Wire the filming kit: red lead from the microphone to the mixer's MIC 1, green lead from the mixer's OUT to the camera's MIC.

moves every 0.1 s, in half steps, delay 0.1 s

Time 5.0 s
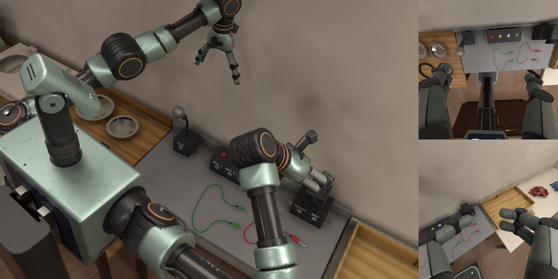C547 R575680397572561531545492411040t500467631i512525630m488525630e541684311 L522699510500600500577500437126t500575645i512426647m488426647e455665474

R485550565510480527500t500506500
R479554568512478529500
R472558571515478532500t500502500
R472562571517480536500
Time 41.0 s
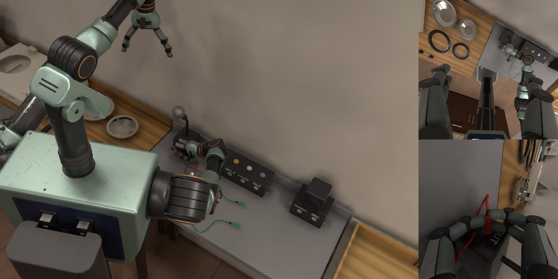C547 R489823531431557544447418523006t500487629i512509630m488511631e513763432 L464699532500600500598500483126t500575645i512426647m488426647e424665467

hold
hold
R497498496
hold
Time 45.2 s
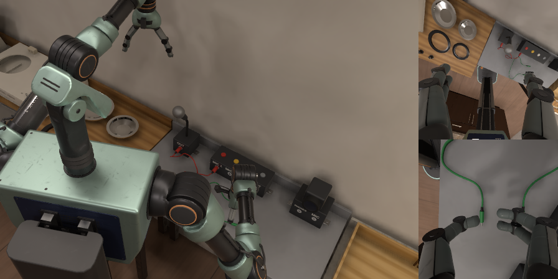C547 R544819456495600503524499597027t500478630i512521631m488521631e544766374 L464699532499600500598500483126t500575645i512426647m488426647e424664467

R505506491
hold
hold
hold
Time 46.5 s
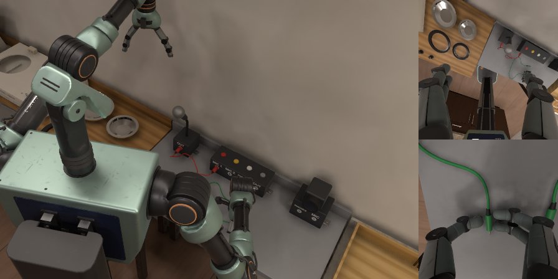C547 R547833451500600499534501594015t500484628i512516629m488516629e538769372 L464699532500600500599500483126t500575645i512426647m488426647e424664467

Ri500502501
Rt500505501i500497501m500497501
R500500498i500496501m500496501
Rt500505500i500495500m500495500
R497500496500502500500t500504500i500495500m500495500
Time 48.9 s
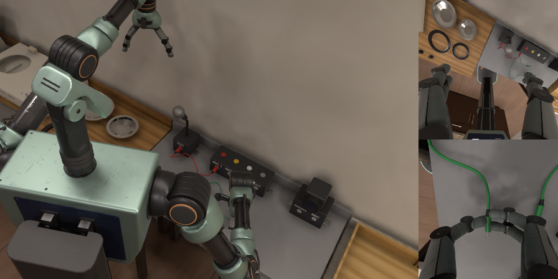C547 R547825451504600497528502596003t500489628i512509630m488510630e540768372 L465699532499600500598500483126t500575645i512426647m488426647e424664467

R501476510486468484500
R506478513484468484500
R508482515482468484500
R509486517482468486500
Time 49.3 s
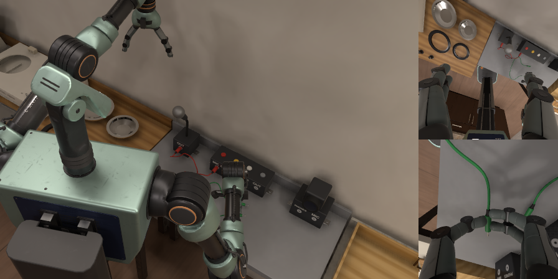C547 R548821454517598489505511599003t500489628i512509630m488510630e532772380 L464699532500600500599500483126t500575645i512426647m488426647e424664467

R509488517482468486500
R511490519480468487500
R511494519480470487500
R509496521478470487500
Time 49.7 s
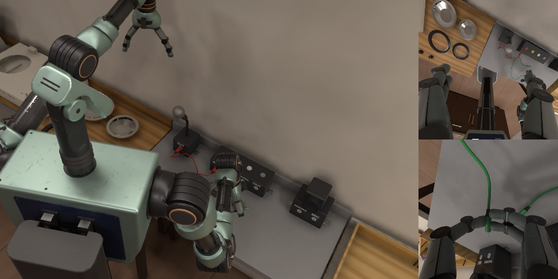C547 R551819458529594480483525595003t500489628i512509630m488510630e524775390 L464699532499600500598500483126t500575645i512426647m488426647e424664467

R509496521478470487500
R511496521476470489500
R511498521474470490500
R511500521475472492500
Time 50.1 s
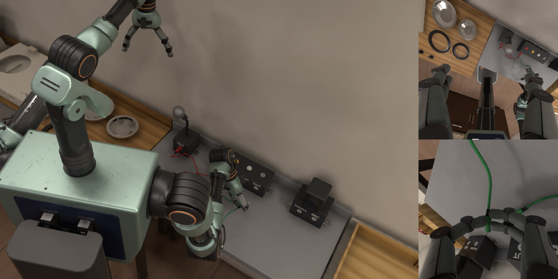C547 R554818462542586472466544583003t500489628i512509630m488510630e516776399 L464699532499600500598500483126t500575645i512426647m488426647e424664467

R511500519475472492500
R511500519475474492500
R511502521473474492500
R511504521471474494500
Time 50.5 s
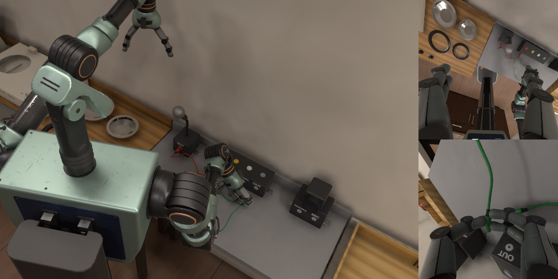C547 R557819466552579466455559568003t500489628i512509630m488510630e512775407 L464699532499600500598500483126t500575645i512426647m488426647e424664467

R511504519471476494500
R511506519471476494500
R509510519471478494500
R509512519477484497500
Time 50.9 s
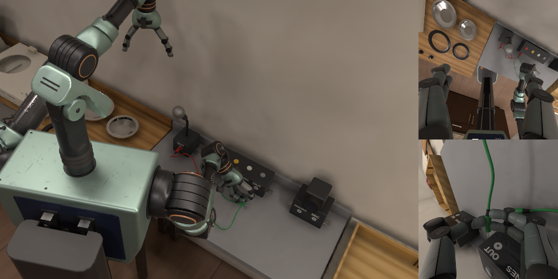C547 R560820471563566459447575540003t500489628i512509630m488510630e509772416 L464699532499600500598500483126t500575645i512426647m488426647e424664467

R511512519486490498500
R510510513494496499500
R505506507
hold
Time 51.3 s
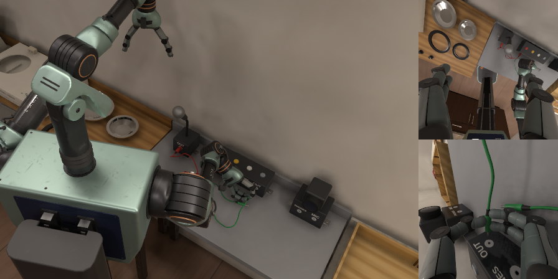C547 R563823475566561457446579529003t500489628i512509630m488510630e509769423 L464699532500600500598500483126t500575645i512426647m488426647e424664467

hold
hold
R502498502500498500500
R505498507498498502500
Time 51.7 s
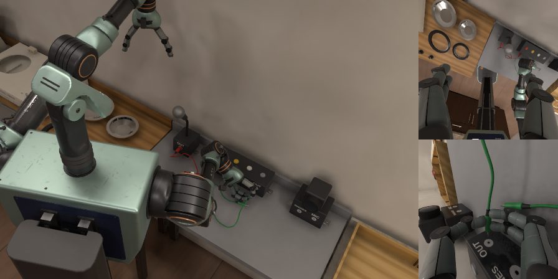C547 R563823475566561457446579529003t500489628i512509630m488510630e510768424 L464699532500600500598500483126t500575645i512426647m488426647e424664467

R506498511
R506498511498500502500
R505498509
R503498510
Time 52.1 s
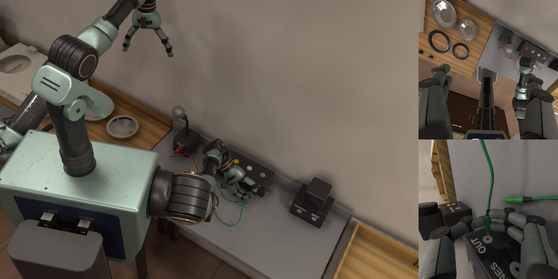C547 R565824478566562457444578527003t500489628i512509630m488510630e511766427 L464699532500600500598500483126t500575645i512426647m488426647e424664467

R503498506
R503496506
R503496508
R503498508
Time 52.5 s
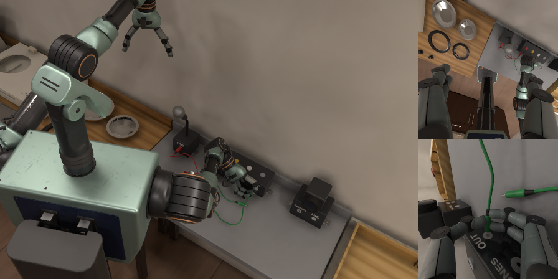C547 R566824480566562457444578527003t500489628i512509630m488509630e512764430 L464699532500600500598500483126t500575645i512426647m488426647e424664467

hold
R503496504
hold
hold
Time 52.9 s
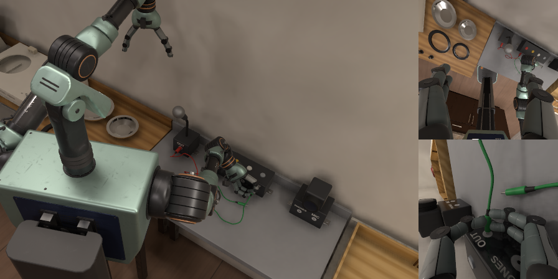C547 R566824480566562457444578527003t500489628i512509630m488509630e512763431 L464699532500600500598500483126t500575645i512426647m488426647e424664467

hold
R503498504
R505498509
R508496513
R510496517
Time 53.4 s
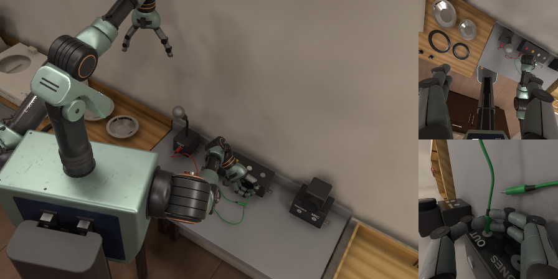C547 R566824481566562456444578527003t500489628i512509630m488509630e513762432 L464699532500600500598500483126t500575645i512426647m488426647e424664467

R513496518
R513496520
R510496517
hold
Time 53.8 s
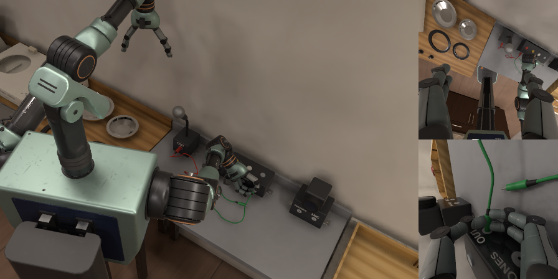C547 R567824482566562456444579527003t500489628i512509630m488509630e514760435 L464699531500600500598500483126t500575645i512426647m488426647e424665467

hold
hold
R507496509
R503496504
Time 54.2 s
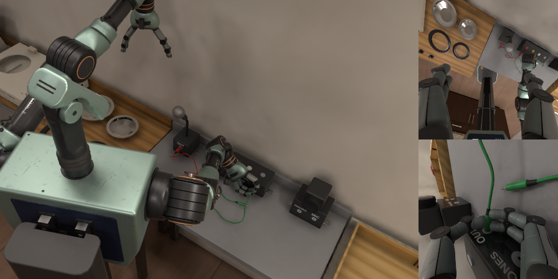C547 R567824482566562457444578527003t500489628i512509630m488509630e514760435 L463699531500600500598500483126t500575645i512426647m488426647e424665467

R500496498
R497496494
hold
hold
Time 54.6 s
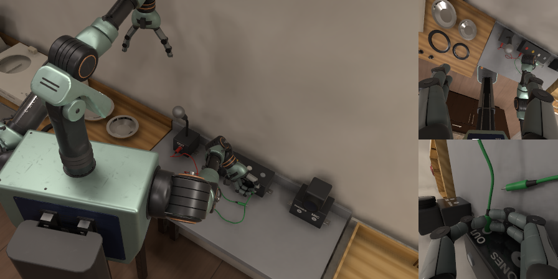C547 R567824482566562457444578527003t500489628i512509630m488509630e513762432 L464700532500600499599500483126t500575645i512426647m488426647e424665467

R497496496
hold
hold
hold
R497496494
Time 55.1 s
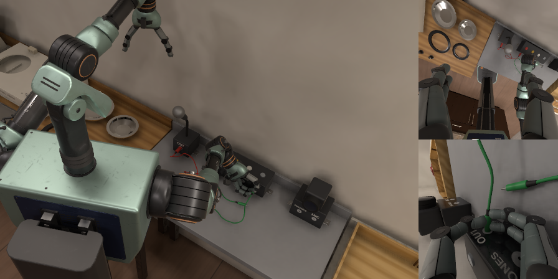C547 R567824482566562457444578527003t500489628i512509630m488509630e513762432 L464699532500600500599500483126t500575645i512426647m488426647e424664467

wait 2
R497498492m500486492
Rt500510493i500491494m500491494
Rt500500498i500501498m500501498
Rt500492502i500508500m500508500
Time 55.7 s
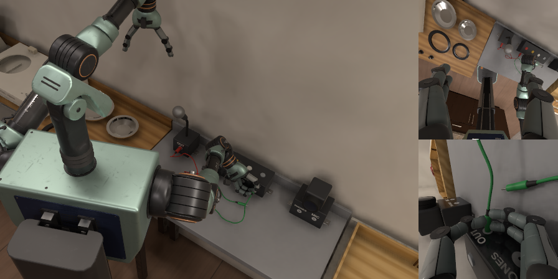C547 R567824482566562457444578527003t500489628i512509630m488509630e513763432 L464699532499600500599500483126t500575645i512426647m488426647e424664467

Rt500491502i500509500m500509500
Rt500492502i500508501m500508501
Rt500497500i500504501m500503501
Ri500501500
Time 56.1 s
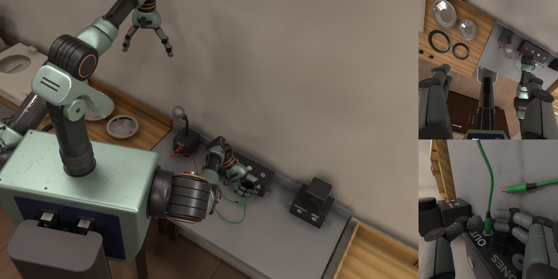C547 R567824481566562457444578527020t500481630i512517630m488518630e513763432 L464699532500600500598500483126t500575645i512426647m488426647e424664467

R498496500t500498499i500503500m500503500
R492492501t500498500
R484484500i500502500m500502500
R467468499
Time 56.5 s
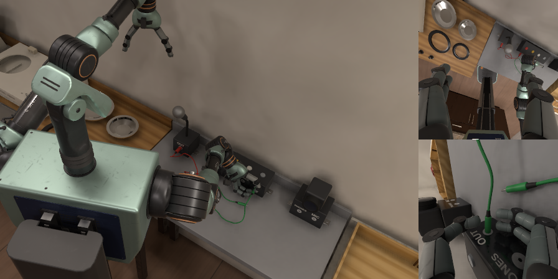C547 R567823481566562457444578527025t500479629i512520630m488520630e513763432 L464699532499600500598500483126t500575645i512426647m488426647e424664467

R457450494
R459438482
R469440466
R485458464510508501500
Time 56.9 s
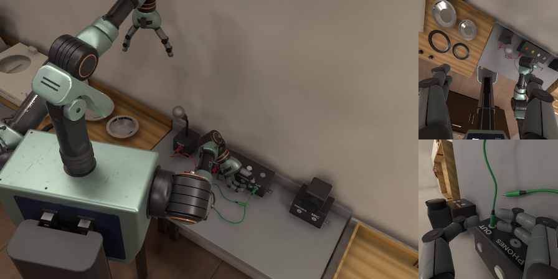C547 R560816481566562457444578528026t500478630i512521631m488521631e508767427 L464699532499600500599500483126t500575645i512426647m488426647e424664467

R498480470520516501500
R507498477524520501500
R511512480527522502500
R510516486529524504500
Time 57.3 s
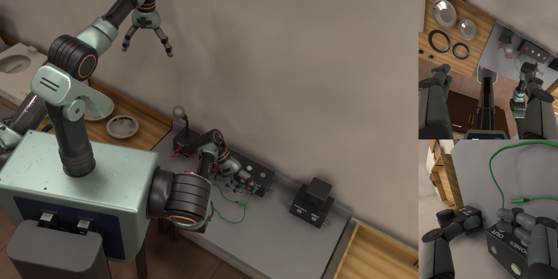C547 R558809474561568460447573542026t500478630i512521631m488521631e508771419 L464699532500600500598500483126t500575645i512426647m488426647e424664467

R510516488529524502500
R508514487529524504500
R508514487529524504500
R506510489527524504500
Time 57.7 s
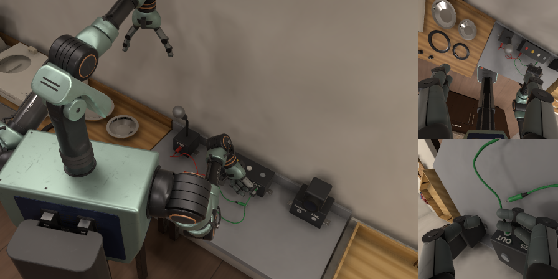C547 R560814472553578465455560566026t500478630i512521631m488521631e514772414 L464699532500600500598500483126t500575645i512426647m488426647e424664467

R505510491527524506500
R501508492527524506500
R499506492525526506500
R497504492525526508500
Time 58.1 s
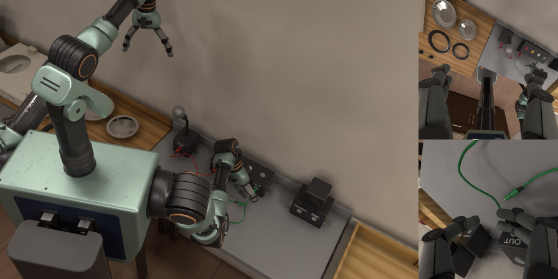C547 R561816470544586473466544583026t500478630i512521631m488521631e519773408 L464699532500600500598500483126t500575645i512426647m488426647e424664467

R495502493526526510500
R493502493524526511500
R491500493522528511500
R489498495520528513500
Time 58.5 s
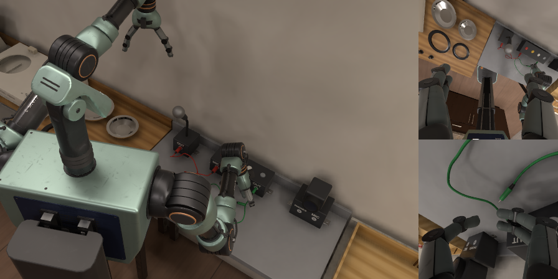C547 R560818469533593482482525595026t500478630i512521631m488521631e526773402 L464699532500600500598500483126t500575645i512426647m488426647e424664467

R485498494520526513500
R483496494518528514500
R481496495516528516500
R479498497517530518500
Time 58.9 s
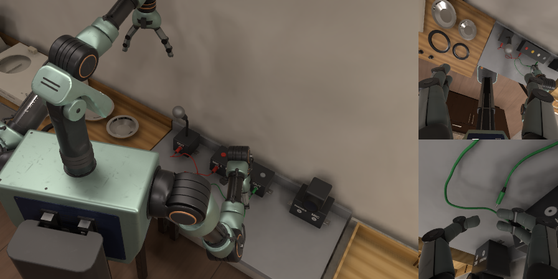C547 R557818469521597490501510599026t500478630i512521631m488521631e532772396 L464699532499600500598500483126t500575645i512426647m488426647e424664467

R480502499515530518500
R480506501511528519500
R480508505509524519500
R489516508506516513500
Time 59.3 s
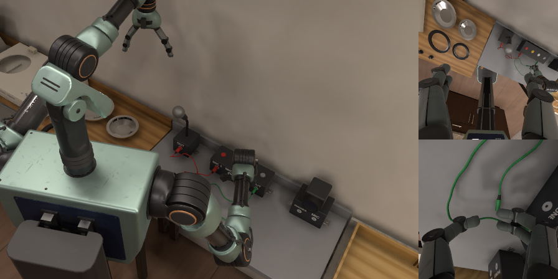C547 R553819469507600497522501598026t500478630i512521631m488521631e537770392 L464699532499600500598500483126t500575645i512426647m488426647e424664467

R497520510503508506500
R499514508502504502500
hold
hold
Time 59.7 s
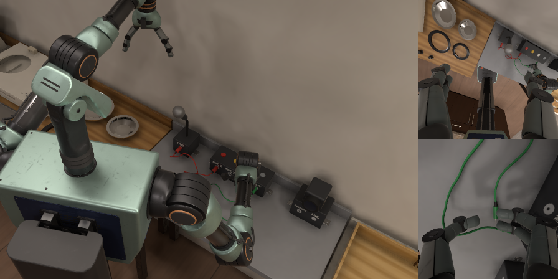C547 R552823471501600500530500595026t500478630i512521631m488521631e537770393 L464699532499600500598500483126t500575645i512426647m488426647e424664467

hold
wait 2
R498498500
hold
R498496500
